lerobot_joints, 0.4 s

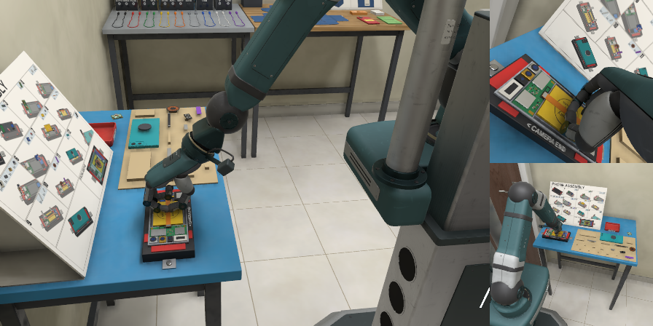R joints -90 38 110 -6 0, 43 574 23, 0 2 -100, 0 100 2, 0, tips 18 41 105, 19 51 106, 7 43 67. Torso joints 600. Base. Camera -618 522 542, 84 -12 -53, -13 -99 3
{"j1.pos": -90.2, "j2.pos": 37.8, "j3.pos": 110.1, "j4.pos": -5.7, "j5.pos": 0.3, "grip.pos": 0, "thumb_x.pos": 17.9, "thumb_y.pos": 40.9, "thumb_z.pos": 105.0, "index_x.pos": 19.5, "index_y.pos": 51.0, "index_z.pos": 106.0, "middle_x.pos": 6.7, "middle_y.pos": 43.3, "middle_z.pos": 66.6, "t1.pos": 599.9, "forward.pos": 0.0, "left.pos": 0.0, "turn_left.pos": 0.0}

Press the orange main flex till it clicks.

{"j1.pos": -90.2, "j2.pos": 37.1, "j3.pos": 110.1, "j4.pos": -4.0, "j5.pos": 0.0, "grip.pos": 1, "thumb_x.pos": 19.9, "thumb_y.pos": 54.2, "thumb_z.pos": 97.4, "index_x.pos": 22.4, "index_y.pos": 37.9, "index_z.pos": 99.2, "middle_x.pos": 6.7, "middle_y.pos": 44.4, "middle_z.pos": 62.7, "t1.pos": 599.1, "forward.pos": 0.0, "left.pos": 0.0, "turn_left.pos": 0.0}
